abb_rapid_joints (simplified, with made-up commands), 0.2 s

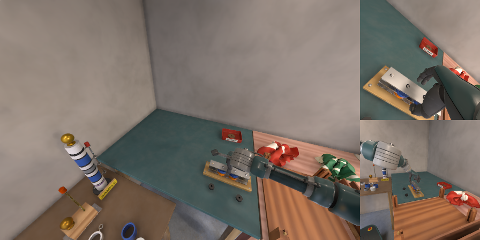R joints 58 65 -77 114 34 -73 82, 523 -273 878, 0 0 -100, 91 -41 0, 54, tips 15 12 125, 24 81 125, 7 81 125, -10 41 61, -22 40 55. Torso joints 713. Base. Camera 141 -7 1453, 82 -1 -57, -2 -100 0
MoveAbsJ [58.3,65.0,-77.3,114.0,34.0,-72.7,82.1], v10, fine, tool0;
g_MoveTo 54.5;
Set_thumb [14.9,11.8,124.5];
Set_index [24.0,81.3,125.4];
Set_middle [6.5,81.3,125.0];
Set_ring [-10.0,41.1,61.0];
Set_little [-21.6,39.5,54.6];
Set_torso [713.5];
Set_base [0.0,0.0,0.0];

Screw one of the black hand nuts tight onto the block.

MoveAbsJ [57.6,63.7,-77.3,120.1,32.3,-76.7,83.9], v300, fine, tool0;
g_MoveTo 53.9;
Set_thumb [14.9,14.1,124.5];
Set_index [24.0,80.0,125.5];
Set_middle [6.5,80.4,125.0];
Set_ring [-10.0,40.5,64.4];
Set_little [-21.0,38.8,57.8];
Set_base [0.1,0.1,0.0];
